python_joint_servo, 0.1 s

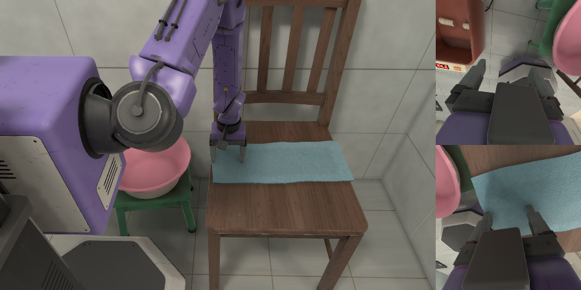R joints 131 20 -15 121 -9 -9 -11, 358 -376 477, -1 0 -100, -1 -100 0, 76. L joints 112 48 35 123 65 59 -125, 381 222 488, 0 0 -100, 0 -100 0, 94. Torso joints 444. Camera -296 -363 1154, 72 2 -69, 2 -100 -1
right.servo_j([2.284, 0.347, -0.261, 2.109, -0.163, -0.153, -0.187])
right.gripper.move(0.076)
left.servo_j([1.960, 0.844, 0.603, 2.150, 1.142, 1.022, -2.179])
left.gripper.move(0.094)
torso.move(0.444)

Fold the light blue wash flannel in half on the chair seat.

right.servo_j([2.247, 0.353, -0.248, 2.094, -0.167, -0.131, -0.191])
left.servo_j([1.959, 0.842, 0.603, 2.148, 1.144, 1.022, -2.180])
